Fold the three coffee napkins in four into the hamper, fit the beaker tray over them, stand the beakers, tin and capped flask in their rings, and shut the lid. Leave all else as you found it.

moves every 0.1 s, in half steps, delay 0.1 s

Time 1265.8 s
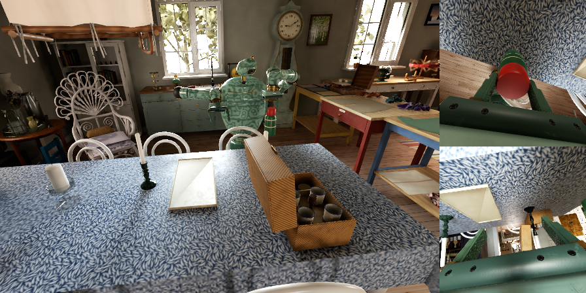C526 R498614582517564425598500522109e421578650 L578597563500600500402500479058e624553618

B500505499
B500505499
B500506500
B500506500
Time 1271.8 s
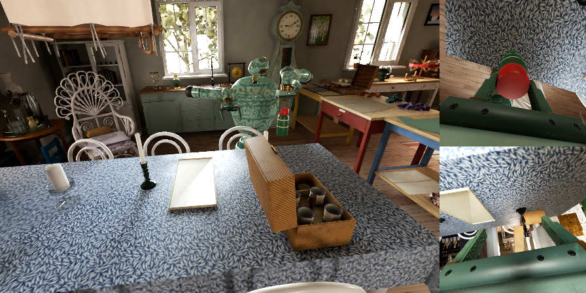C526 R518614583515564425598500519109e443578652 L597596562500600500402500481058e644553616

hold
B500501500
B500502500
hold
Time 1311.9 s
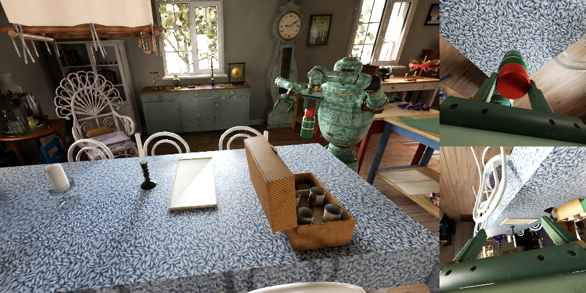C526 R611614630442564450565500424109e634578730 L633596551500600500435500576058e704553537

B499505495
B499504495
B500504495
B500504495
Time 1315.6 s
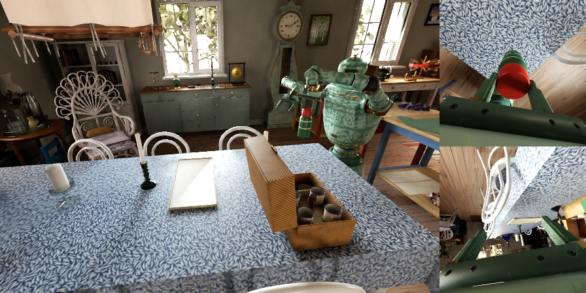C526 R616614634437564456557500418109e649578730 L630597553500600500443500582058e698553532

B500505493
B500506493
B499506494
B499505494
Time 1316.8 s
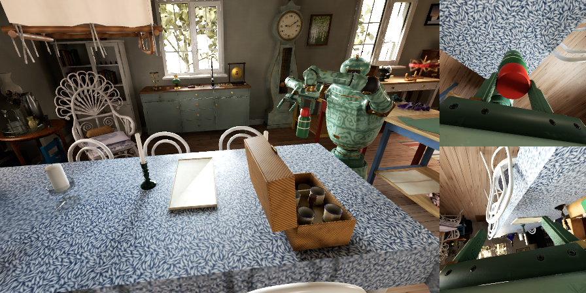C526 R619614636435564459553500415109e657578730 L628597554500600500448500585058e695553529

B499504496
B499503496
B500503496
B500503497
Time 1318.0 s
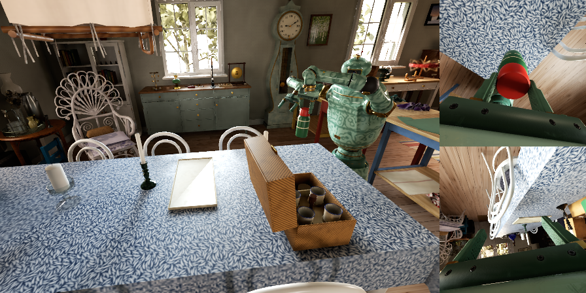C526 R620614636434564461551500414109e660578730 L627596554500600500450500586058e694553528

B499505494
B499507492
B499510489
B499512486
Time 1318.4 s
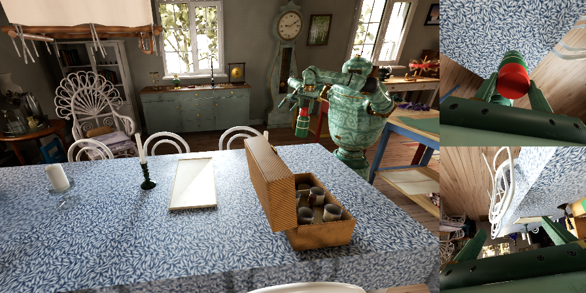C526 R621614637433564462549500413109e663578730 L626596555500600500451500587058e693553527

B499513484
B499515483
B499516481
B499516480
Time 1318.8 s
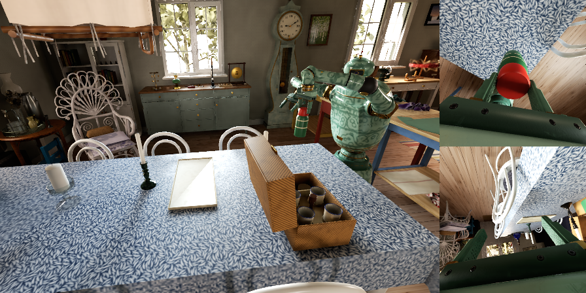C526 R623614638432564466545500411109e669578729 L625596556500600500456500590058e690553525

B499517480
B499517481
B499516482
B499514483
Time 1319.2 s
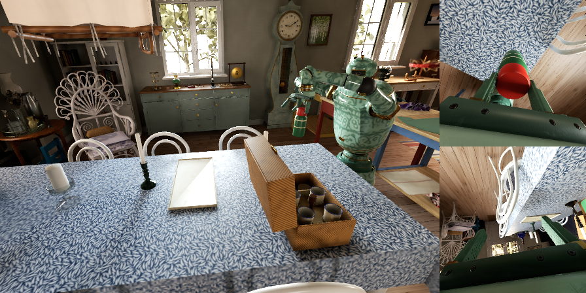C526 R626614639430564470540500408109e677578727 L623596557500600500461500592058e686553523

B499513484
B499512486
B499510489
B499507492
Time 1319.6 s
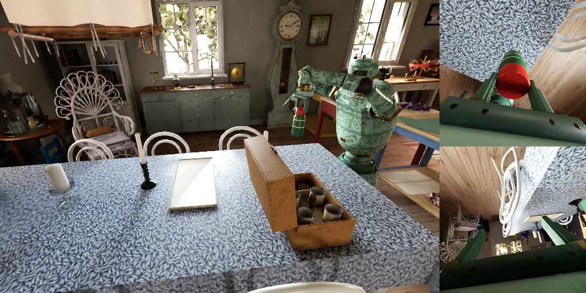C526 R629614640428564473535500406109e684578726 L622596558500600500465500594058e683553521

B500504494
B500502497
hold
hold
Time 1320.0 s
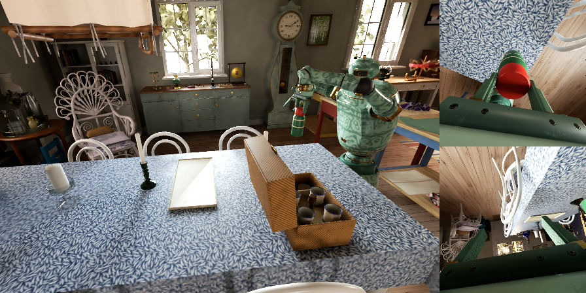C526 R629614641428564474534500406109e687578725 L621597559500600500466500594058e682553521

hold
hold
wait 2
B500501500
hold
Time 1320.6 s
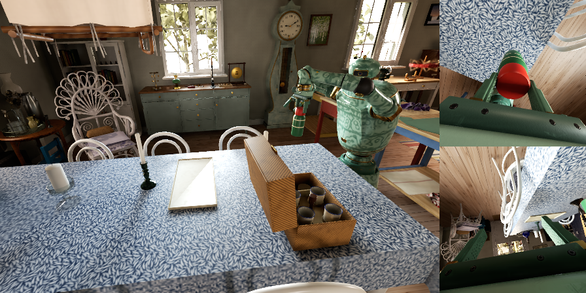C526 R630614641428564474534500406109e687578725 L621596559500600500466500594058e682553521

B500501499
B500502498
B500503498
hold
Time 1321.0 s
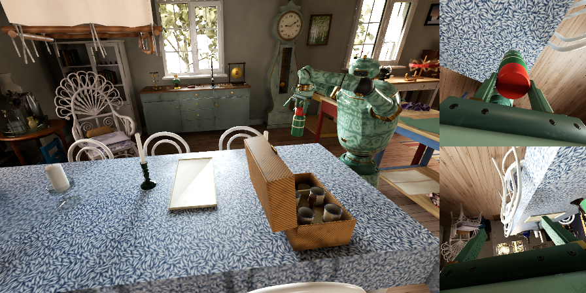C526 R630614641428564474534500406109e687578725 L621596559500600500467500594058e682553520

B500503499
B500503498
B501504498
B501504498
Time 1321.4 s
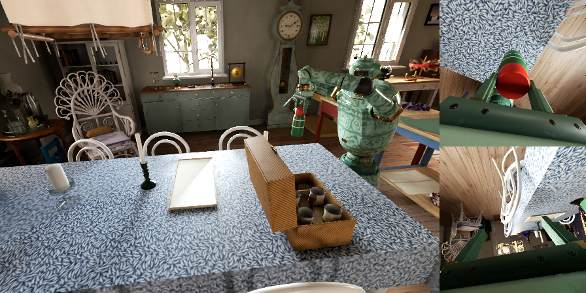C526 R630614640428564474533500406109e688578724 L621596558500600500467500594058e681553520

B500504497
B500504497
B500505497
B500505498
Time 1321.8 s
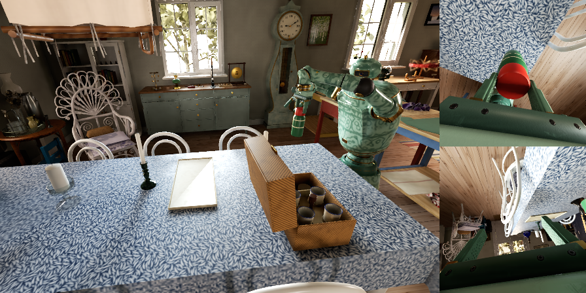C526 R630614639428564475533500405109e689578723 L621596558500600500468500595058e681553518

B500505498
B501505497
B501505496
B500505497
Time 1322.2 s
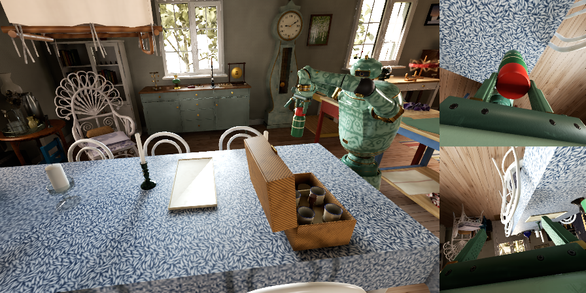C526 R630614638427564476532500405109e689578721 L620596556500600500469500595058e680553517

B500505497
B500506497
B501506497
B501505497
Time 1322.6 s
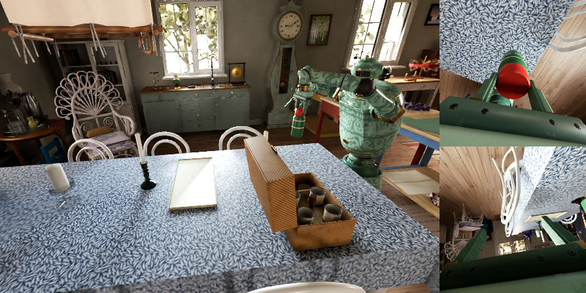C526 R631614637427564476531500405109e691578720 L620596555500600500470500595058e679553515

B500505497
B500506497
B500506497
B500505497
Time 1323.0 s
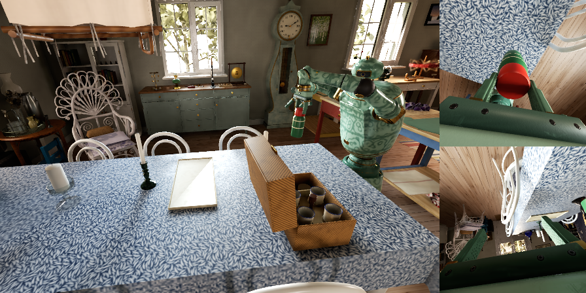C526 R631614636427564477530500405109e692578718 L620596554500600500471500596058e678553513

B501505497
B501505497
B500505497
B500504497
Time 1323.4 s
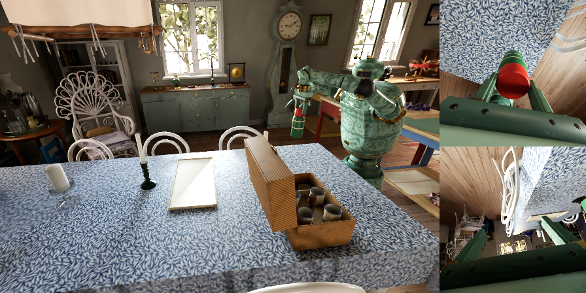C526 R631614635427564478529500404109e693578717 L619597554500600500471500596058e678553512

B500504498
B500504498
B500504498
B500503498
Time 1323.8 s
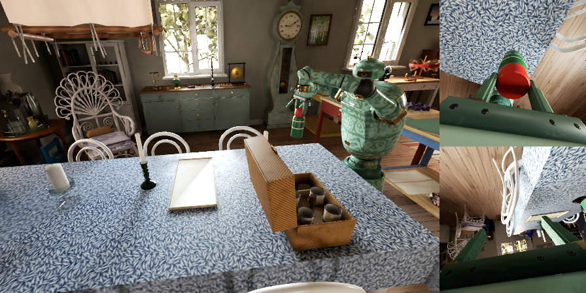C526 R632614634427564478528500404109e694578715 L619597553500600500472500596058e677553511

B500503498
B501503498
B501502499
B500502499
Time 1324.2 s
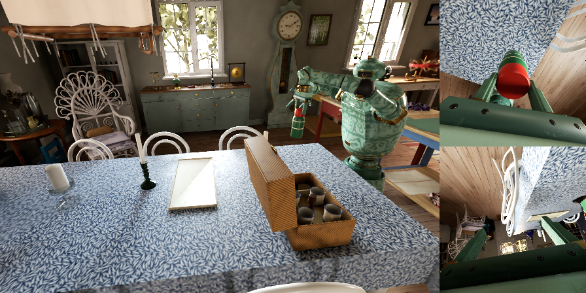C526 R632614634426564479528500404109e694578714 L618596552500600500472500596058e676553510

hold
B500501499
hold
B500501500
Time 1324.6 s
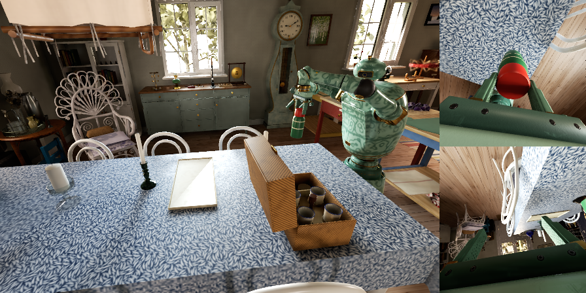C526 R632614634426564479528500404109e694578714 L618596552500600500473500596058e676553510

hold
hold
B500501499
hold
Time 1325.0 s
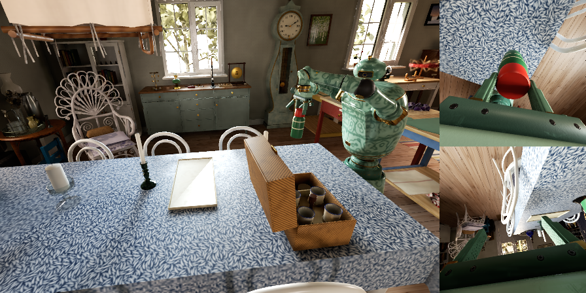C526 R632614633426564479528500404109e695578714 L618596552500600500473500596058e676553510

B500501499
B500502499
B500503499
B500503499
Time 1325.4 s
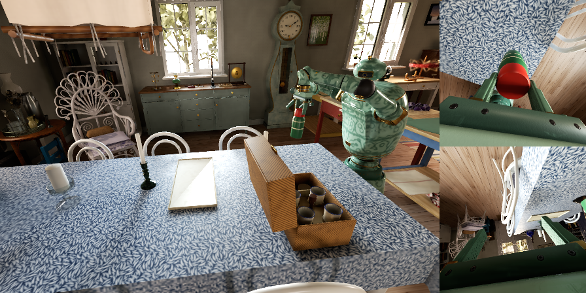C526 R632614633426564479527500404109e695578713 L618596552500600500473500596058e676553509

B500503498
B501503498
B501503498
B500504498
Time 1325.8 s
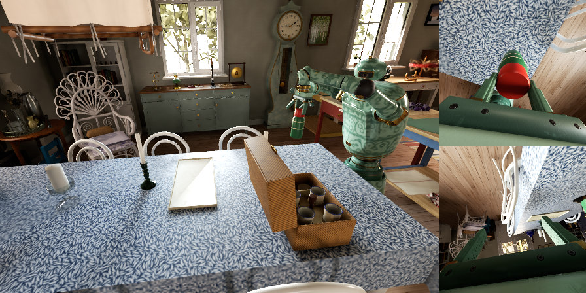C526 R632614632426564479527500404109e695578712 L618596551500600500473500596058e675553509

B500504497
B500504497
B500505497
B500505497
